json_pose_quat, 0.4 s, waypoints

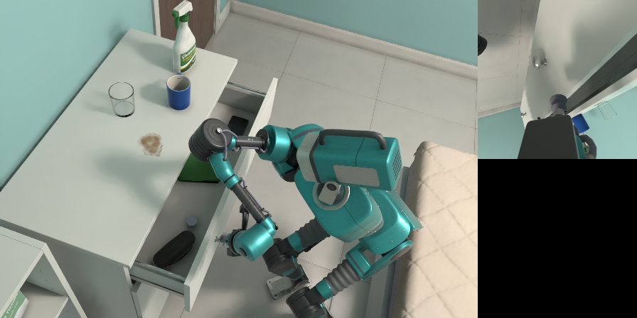R 389 -69 195, 11 -58 -80, 95 -18 26, 40. Camera 709 462 1405, -32 -51 -80, -89 44 8
{"arm": {"position": [0.389, -0.069, 0.195], "rotation": [0.281, 0.755, 0.576, -0.139], "gripper": 0.040}}

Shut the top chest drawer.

{"arm": {"position": [0.418, -0.054, 0.140], "rotation": [0.350, 0.684, 0.605, -0.210]}}
